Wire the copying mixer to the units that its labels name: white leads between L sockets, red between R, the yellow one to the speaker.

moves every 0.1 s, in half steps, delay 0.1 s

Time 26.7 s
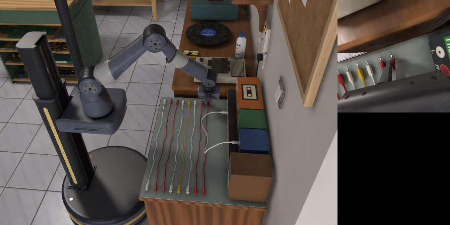C542 R539785576505595531599501483011e477672554

R495448487500562500500
R493450485500574500500
R492456481498578500500
R493472475498578500500
R494488469500578500500
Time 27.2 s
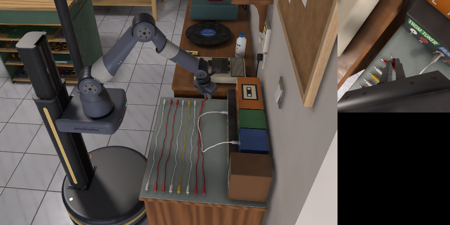C542 R538773572521595521571500429012e467659554

R509504472500578500500
R528512478500578500500
R540518486500578500500
R547520490500576498500
R549524492500552498500
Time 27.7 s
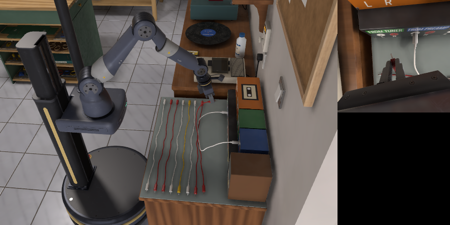C542 R544776566530595501506499400012e467659557

R547526492500526500500
R529518494
R510506498
hold
hold
